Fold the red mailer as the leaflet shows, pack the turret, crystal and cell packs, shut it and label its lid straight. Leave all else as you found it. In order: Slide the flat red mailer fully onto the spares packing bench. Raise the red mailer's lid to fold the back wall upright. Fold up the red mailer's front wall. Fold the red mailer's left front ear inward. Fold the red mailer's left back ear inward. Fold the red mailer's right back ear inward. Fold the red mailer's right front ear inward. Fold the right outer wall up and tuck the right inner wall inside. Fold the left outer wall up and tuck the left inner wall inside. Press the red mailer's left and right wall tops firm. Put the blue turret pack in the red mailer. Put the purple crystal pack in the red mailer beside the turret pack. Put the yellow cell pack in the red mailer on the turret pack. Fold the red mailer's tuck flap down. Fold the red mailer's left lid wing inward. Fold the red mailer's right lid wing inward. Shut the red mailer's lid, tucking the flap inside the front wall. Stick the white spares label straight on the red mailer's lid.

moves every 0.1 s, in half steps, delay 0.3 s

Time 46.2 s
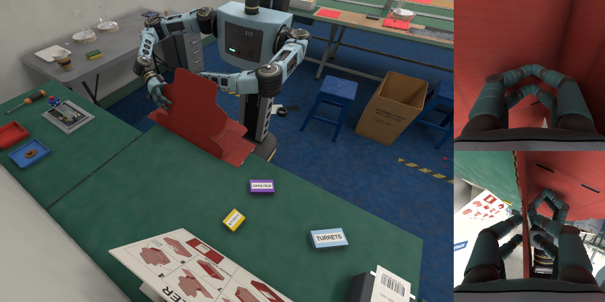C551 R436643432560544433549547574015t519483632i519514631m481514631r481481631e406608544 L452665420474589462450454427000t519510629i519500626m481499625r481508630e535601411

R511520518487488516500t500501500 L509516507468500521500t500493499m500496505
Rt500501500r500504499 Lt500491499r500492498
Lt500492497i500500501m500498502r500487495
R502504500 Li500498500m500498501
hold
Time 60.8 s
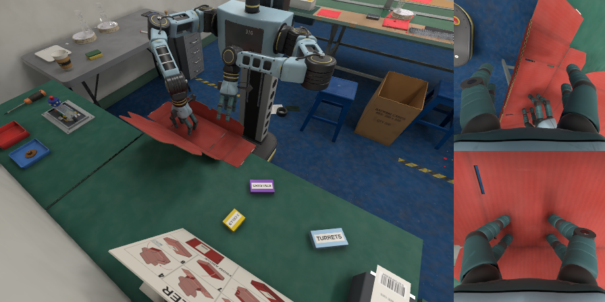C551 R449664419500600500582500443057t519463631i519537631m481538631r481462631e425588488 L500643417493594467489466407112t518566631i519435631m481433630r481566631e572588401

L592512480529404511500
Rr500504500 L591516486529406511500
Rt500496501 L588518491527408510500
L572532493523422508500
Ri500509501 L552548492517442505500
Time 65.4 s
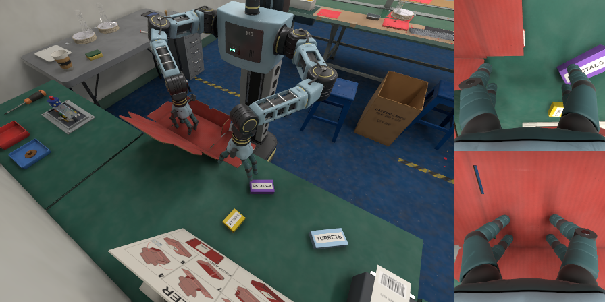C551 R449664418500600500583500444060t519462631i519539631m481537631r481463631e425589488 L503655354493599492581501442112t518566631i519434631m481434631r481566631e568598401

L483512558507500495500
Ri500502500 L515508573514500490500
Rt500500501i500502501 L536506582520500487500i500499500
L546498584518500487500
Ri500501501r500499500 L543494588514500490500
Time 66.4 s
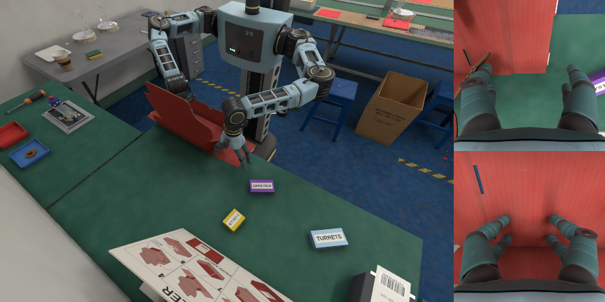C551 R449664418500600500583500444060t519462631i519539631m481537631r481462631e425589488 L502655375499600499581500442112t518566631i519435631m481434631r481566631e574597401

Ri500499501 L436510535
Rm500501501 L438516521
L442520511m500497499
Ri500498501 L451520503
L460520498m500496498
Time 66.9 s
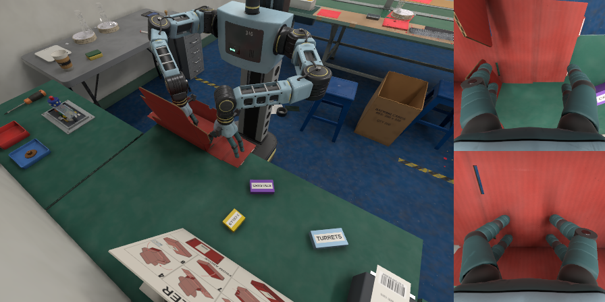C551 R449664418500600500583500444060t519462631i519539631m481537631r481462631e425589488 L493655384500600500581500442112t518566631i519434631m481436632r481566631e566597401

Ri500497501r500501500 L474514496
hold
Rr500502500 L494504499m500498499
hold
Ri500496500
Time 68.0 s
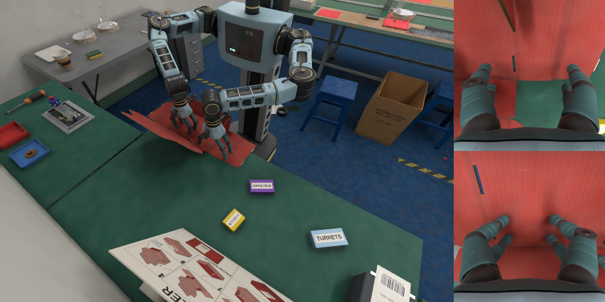C551 R449664418500600499583500444060t519462631i519539631m481537631r481462631e425589488 L485658385500600500581500442112t518566631i519434631m481432630r481566631e560598402

L543434511
R501508508t500488501i500507501m500515500r500489501 L508436528t500489500i500511500r500489500
R501484516500502502500t500473500i500523501m500531498r500473500 L468444548t500490499i500510499m500509499r500490499
R496464528500504502500t500465497i500533498m500539495r500464497 L431460566t500489499i500511499m500510499r500489499
R484450538t500475496i500534495m500523497r500475497 L400476584t500489500i500511500m500510500r500489500
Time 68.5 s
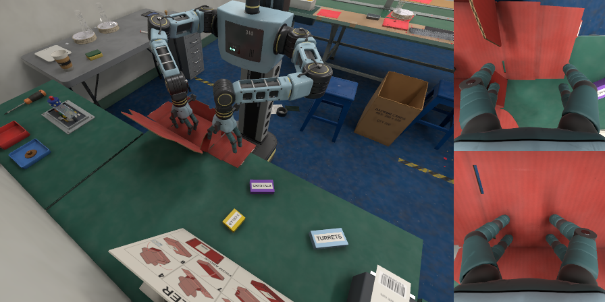C551 R449664418500600500583500444060t519462631i519538631m481537631r481463631e425588488 L495647385499600500581500442096t518556632i519443632m481443632r481556632e570593401

R464450549500504500500t500493499i500514497m500506500r500491499 L391494590t500489500i500512500m500511500r500488500
R444464560t500503501i500501499m500496502r500501500 L394514585t500495500i500505500m500510500r500495500
R425478565i500495501m500495502r500503501 L415542568t500495500i500505500m500504500r500495500
R416488570 L445572544i500504500m500504500r500496500
R408490573 L472596522t500496500i500506500m500504500r500494500
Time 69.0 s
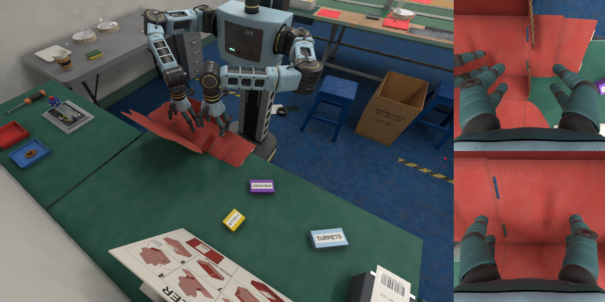C551 R446657425499600500581500442111t519430630i519571630m481570630r481431630e419583496 L480641399500600500581500442066t518540631i519458631m481457632r481542631e554591403

R402492572 L490608511t500490499i500516498m500516498r500484498
R394494569 L499600504t500501500i500501500m500501500r500499500
R387496565 L502584502t500503500m500498500r500503500
R383498551500500502500 L504558501
R384500529497500504500
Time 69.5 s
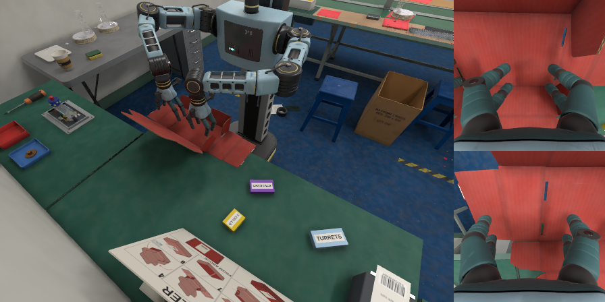C551 R426654440500600500581500442111t519434631i519566631m481566631r481433631e410583513 L470659406501600500581500442046t518532631i519470631m481469631r481530630e546598405

R390500493495500507500 L504522501i500497500
R398502454491500509500 Lm500497500
R404500424488500510500 Li500496500m500496500r500503500
R411500409486500512500 Li500496501r500503501
R427500420486500512500 Lt500501501i500495501m500495501r500504501
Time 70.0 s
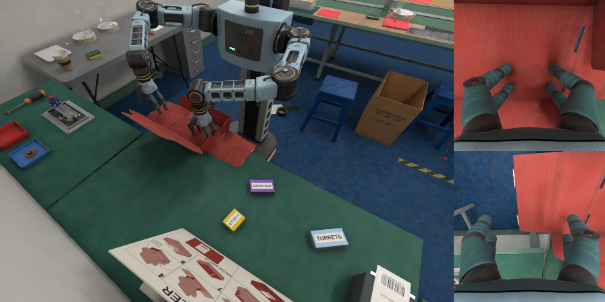C551 R405654445498600497581500442111t519434631i519566631m481566631r481433631e407585521 L470664406500600500581500442055t518537631i519466631m481466631r481535631e546601405

R456500447
Li500494501m500494501r500505501
hold
Lm500493501
Li500493501r500506501
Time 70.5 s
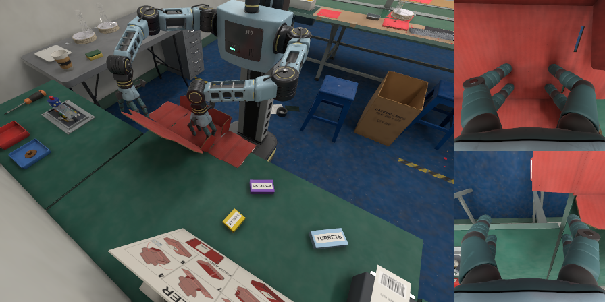C551 R389654432493599490581500442111t519434631i519566631m481566631r481433631e410588510 L470664406500600500581500442055t518536631i519465631m481465631r481535631e546601405

hold
R500500498 Lt500502501i500492501m500492501r500507501
R504502486498500502500 Lm500492501
R511508467495500503500 Li500492501m500492501r500508501
R526512462 Li500492501m500492501
R545516473502500498500 Li500492501m500492501
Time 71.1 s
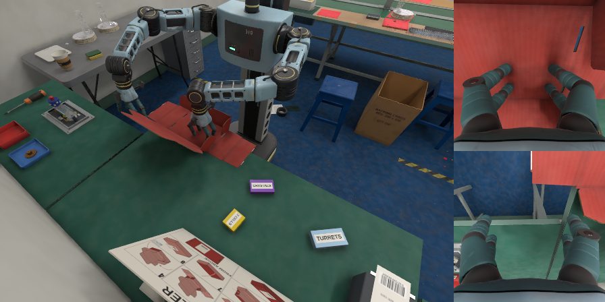C551 R389654431492599489581500442111t519434631i519566631m481566631r481433631e410588510 L470664406500600500581500442056t518536631i519465631m481464631r481535631e546601405

R558514503509500493500 Li500492501
R563512536516500488500
R565506561518500487500 Lt501503500m500492500r500508500
R567502575518500487500i500501500
R570494570514500490500 Lm500493500
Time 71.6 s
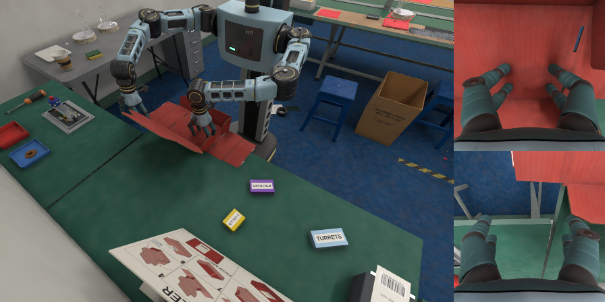C551 R396656427492599490581500442111t519434631i519565631m481566631r481433631e411588507 L470664406500600500581500442057t518536631i519463631m481463631r481536631e546601405

R577486554
R579484526 Li500491501m500499500
R580488496 Lt500498500i500501500m500503500r500497500
R573494473i500502500 Lt500493499i500509499m500510499r500489499
R563504457 Lt500489499i500516498m500517499r500483498
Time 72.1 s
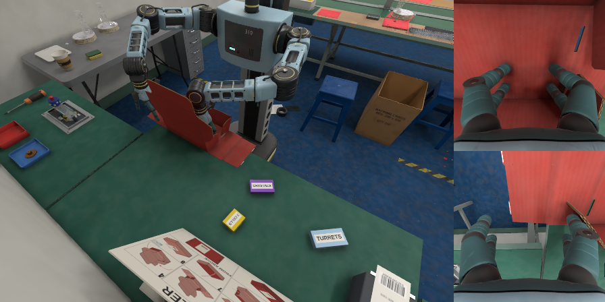C551 R410656440499600499581500441111t519434631i519565631m481566631r481433631e408586515 L470664406500600500581500441057t519537631i519464631m481457631r481538631e546601405

R550512449 Lt500489499i500516498r500483498
R539516445e527504441 Lt500494500i500512499m500512499r500488499
R526518447i500499500m500503499 Lt500499500i500502500r500498500
R518520452m500504499 Lt500500501i500495501m500508500r500505501
R509518465m500504498 Lt500502501i500493501m500506500r500507501
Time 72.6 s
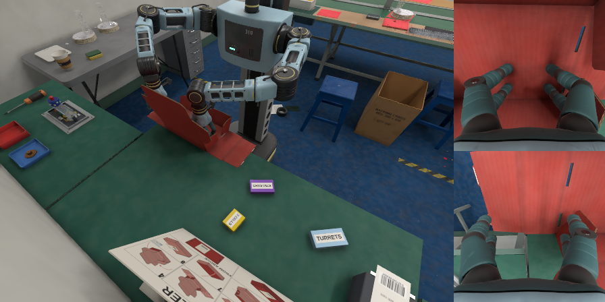C551 R423656434500600500581500441111t519434631i519567631m481563632r481433631e412586506 L470664406500600500581500442042t519532630i519474630m481463631r481526630e546601405

Li500492501m500504500r500508501
Rm500503499 Lt500503501i500492501m500503500
Lr500507501
Li500493501m500502501
Lt500504501r500506501
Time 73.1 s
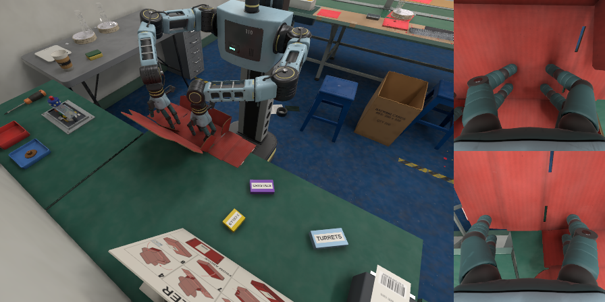C551 R426659426500600500581500442111t519434631i519566631m481566631r481433631e415587500 L470664407500600500581500442043t519532630i519473630m481464630r481528630e546601405

Rm500499500 Li500493501m500501501r500506501
hold
R501502496
R501502494m500499500
Li500495501
R501502496m500498500 Lr500506501
Rm500499501
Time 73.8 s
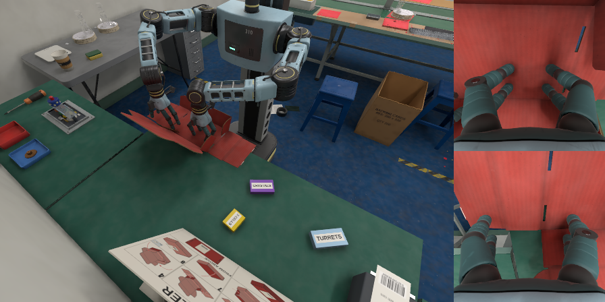C551 R426659426500600500581500442111t519434631i519566631m481568630r481433631e415588500 L470664407500600500581500442047t519532630i519469630m481464630r481530630e546601405

Rm500499501
hold
Rm500498501
R499498504
R491488529
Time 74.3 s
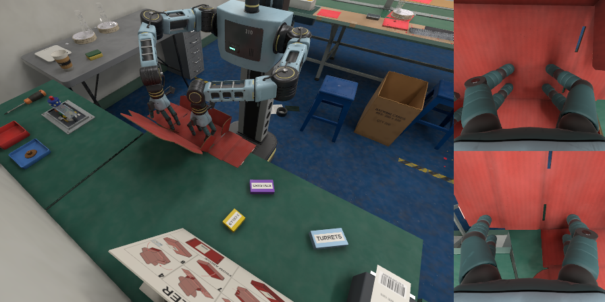C551 R426659426500600500581500442111t519434631i519566631m481567631r481433631e416588500 L470664407500600500581500442047t519532630i519469630m481464631r481530630e546601405

R481476560
R466478588
R453484604
R442492612
R438494616m500501499
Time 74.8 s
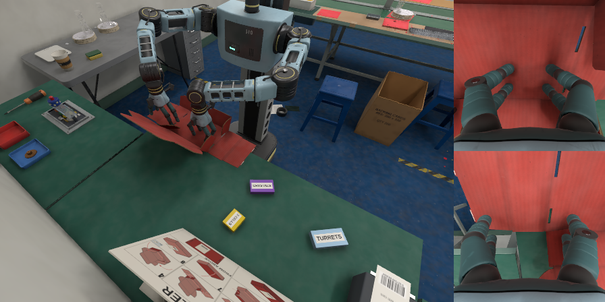C551 R422656436500600499581500442111t519434631i519566631m481565632r481433631e412586507 L470664407500600500581500442047t519532630i519469630m481464631r481530630e546601405

R452496616
R472496615
R508498617
R539498615
R559500612
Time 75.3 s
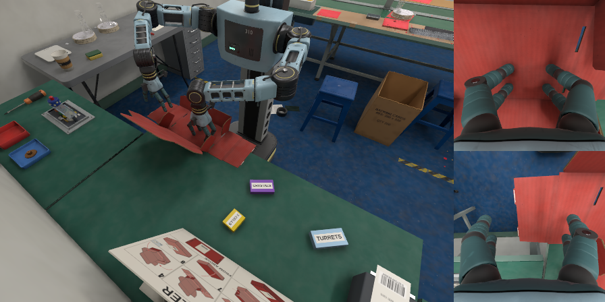C551 R413655457500600499581500442111t519434631i519566631m481566631r481433631e405586532 L470664407500600500581500442047t519533630i519469630m481464631r481531630e546601405

R569502602
R575504574e509510558
R575506540e505496519
R561510497e496490475
R542512462e493484442
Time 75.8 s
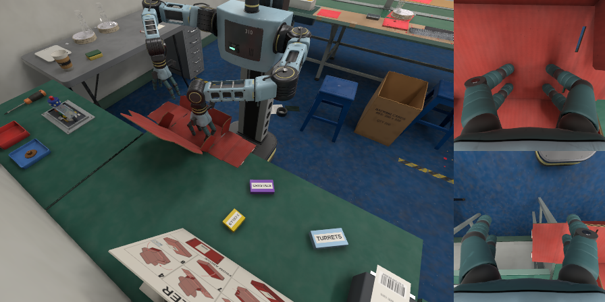C551 R423655478499600499581500442111t519434631i519566631m481566631r481433631e406590552 L470664407500600500581500442048t519533630i519469630m481464631r481531630e546601405

R510512435m500504499
R482510418m500512496
R464506407m500521494
R459504401m500527492
R471500400m500529490
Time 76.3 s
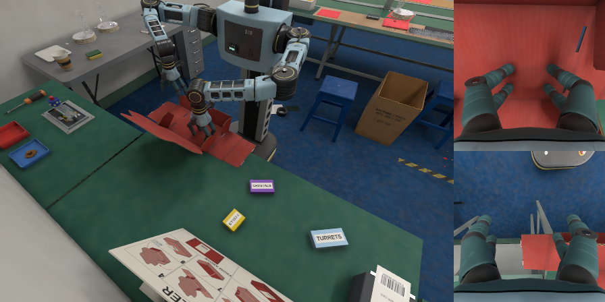C551 R428657473500600499581500441111t519434631i519566631m481547636r481433631e405587543 L470664407500600500581500442048t519534630i519469630m481465631r481532630e546601405

R488496405m500523490
R513494417
R537494429m500507496
R557500446m500498501
R567504462m500490505
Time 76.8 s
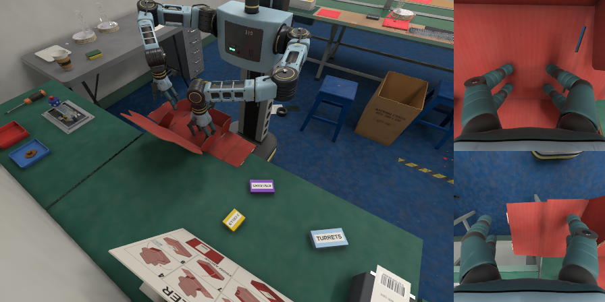C551 R424657453500600500581500442111t519434631i519565631m481578625r481433631e406586526 L470664407500600500581500442048t519533630i519468630m481464631r481531630e546601405

R566510478m500488506
R564512490i500502499e511492467
R555514498e508494477
R546512503i500503499
R530510505
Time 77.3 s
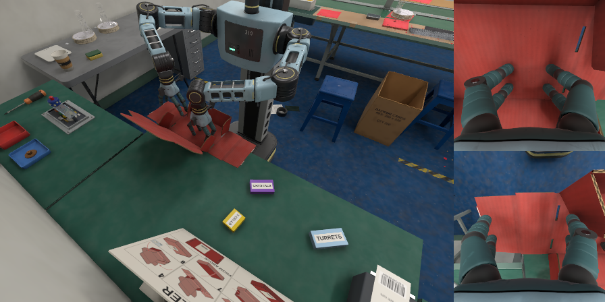C551 R435658447499600500581500442111t519434631i519564632m481569630r481433631e409585515 L470664407500600500581500442048t519533630i519468630m481464631r481532630e546601405

hold
Ri500503499
Ri500502499
hold
hold
